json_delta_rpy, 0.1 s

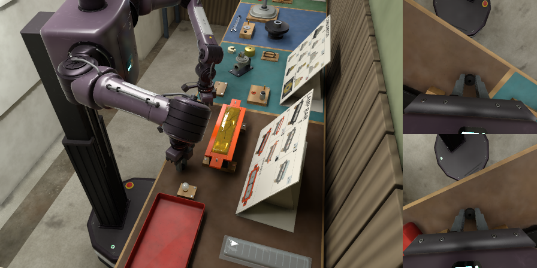R 291 -118 17, 0 0 -100, 51 86 0, 23. L 360 198 16, 0 0 -100, -24 97 0, 23. Base. Camera 416 -850 950, -5 69 -72, 100 7 0

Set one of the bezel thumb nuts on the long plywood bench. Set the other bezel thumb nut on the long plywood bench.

{"right": {"position": {"x": 0.0, "y": 1.0, "z": 1.0}, "grip": 0.40}, "left": {"grip": 0.58}}
